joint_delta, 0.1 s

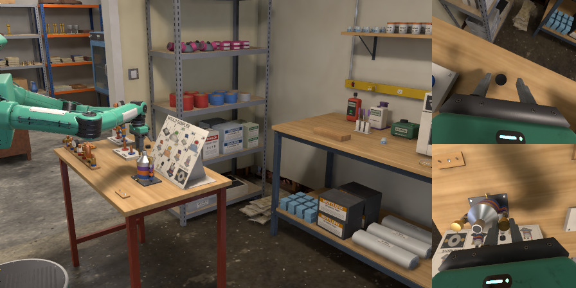R joints 81 23 -84 73 -99 90 -148, 700 -115 151, -1 0 -100, -30 95 0, 24. L joints 61 27 -61 59 -148 72 60, 837 327 65, 47 27 -84, 49 -87 -1, 58. Torso joints 705. Base. Camera 331 -2049 788, 36 88 -30, 93 -38 0

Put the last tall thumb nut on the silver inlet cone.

R495502498502498495501476 B500500500
